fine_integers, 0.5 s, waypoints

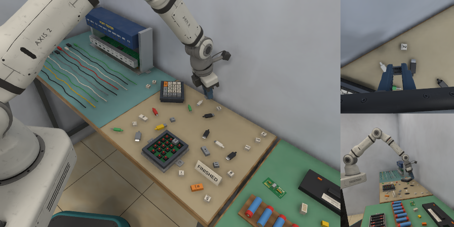R 466 -516 902, 15 -28 -95, -88 -47 0, 15. Base. Camera -259 -408 1479, 72 3 -69, 9 -100 4
46617,-51622,90152,25298,-15111,4157,1529,0,0,0

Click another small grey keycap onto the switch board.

42018,-47896,90431,17623,-22667,2930,1160,0,0,-1
